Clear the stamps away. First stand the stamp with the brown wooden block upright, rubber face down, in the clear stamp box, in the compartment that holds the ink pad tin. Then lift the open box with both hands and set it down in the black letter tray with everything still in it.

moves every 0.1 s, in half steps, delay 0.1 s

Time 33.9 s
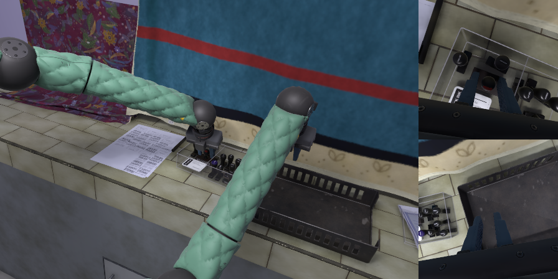C530 R568630457522590539587500451021e495660360 L511664504514590542594500467033e392569434

hold
L497486498
R494498501e488494514 L495472497
R493500503e480494520 L493452493
R489500505e477494521 L491430489
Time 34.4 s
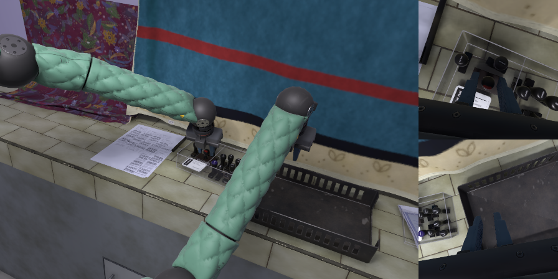C530 R568630457522590539587500451021e494660360 L511660504514590542594500467033e391567434

R489500505e478494519 L486430488500508500500
R487500506e477494521 L483452486501520498500
R487504508500500500500e477494521 L482476488501528498500
R485506512e477494521 L485486490500532500500
R484506513e475494520 L488490492498534499500
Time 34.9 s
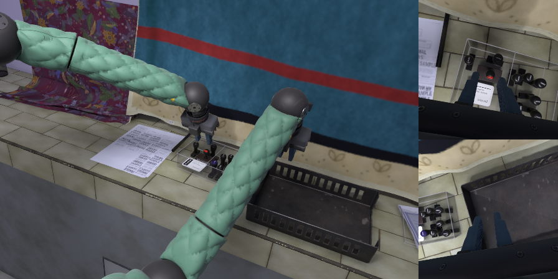C530 R565632459521590539587500451021e487660365 L507648501521589540588500453033e383556437

R481506514e472496520 L489494491499536497500
R480508513e468494522 L487496491501536498500
R477508513e460492528 L486496488501534498500
R477510516e453488531 L486496488499534497500
R476510518e453486531 L486496488499536497500
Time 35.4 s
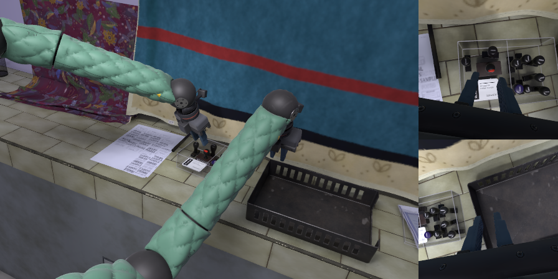C530 R561635464521590539587500451021e477660371 L504648499534589531568500427033e371557443

R475512520e452484533 L485498490501536498500
R476512518e450484532 L485498490501536498500
R476512518e454484530 L486496488499534497500
R475512517e463486523 L486496488499536497500
R475512517 L484498487499536497500
